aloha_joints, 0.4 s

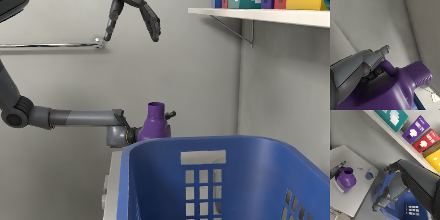R joints 98 53 -58 93 -105 93 -121, 553 -16 1358, 0 0 -100, 100 0 0, 96, tips 17 -13 122, 29 106 124, 6 107 125, -18 107 121. L joints 10 21 -5 80 136 -28 -14, 658 151 1046, 37 -90 23, -93 -38 2, 0, tips 68 -95 79, 24 -34 67, 6 -34 57, -13 -34 54. Torso joints 800. Camera 559 -998 1428, 8 96 -26, 100 -8 -1
[0.174, 0.366, -0.090, 1.401, 2.382, -0.489, -0.244, 0.00, 0.068, -0.095, 0.079, 0.024, -0.034, 0.067, 0.006, -0.034, 0.057, -0.013, -0.034, 0.054, 1.707, 0.920, -1.010, 1.616, -1.835, 1.623, -2.111, 1.00, 0.017, -0.013, 0.122, 0.029, 0.106, 0.124, 0.006, 0.107, 0.125, -0.018, 0.107, 0.121, 0.800]

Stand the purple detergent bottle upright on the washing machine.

[0.172, 0.323, -0.047, 1.350, 2.389, -0.556, -0.285, 0.00, 0.067, -0.095, 0.079, 0.024, -0.036, 0.062, 0.006, -0.038, 0.056, -0.013, -0.037, 0.050, 1.707, 0.920, -1.010, 1.616, -1.835, 1.622, -2.111, 1.00, 0.017, -0.013, 0.122, 0.029, 0.106, 0.124, 0.006, 0.107, 0.125, -0.018, 0.107, 0.121, 0.800]
